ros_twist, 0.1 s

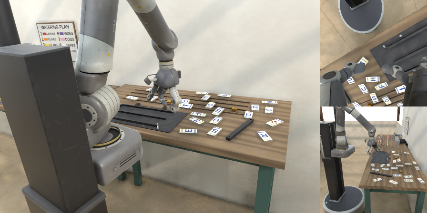R 430 0 974, 0 0 -100, 42 91 0, 40, tips 0 -33 158, 30 125 157, 0 31 160, -30 125 157. Base. Camera -356 -570 1382, 73 57 -38, 59 -80 -6

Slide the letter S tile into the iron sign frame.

twist: {linear: {x: 0.000, y: 0.000, z: 0.000}, angular: {x: 0.00, y: 0.00, z: 0.00}}
gripper: {position: 0.040}
thumb: {thumb_x: 0.000, thumb_y: 0.000, thumb_z: 0.000}
index: {index_x: 0.000, index_y: 0.000, index_z: 0.000}
middle: {middle_x: 0.000, middle_y: 0.000, middle_z: 0.000}
ring: {ring_x: 0.000, ring_y: 0.000, ring_z: 0.000}
cmd_vel: {linear: {x: 0.216, y: 0.003}, angular: {z: 0.39}}
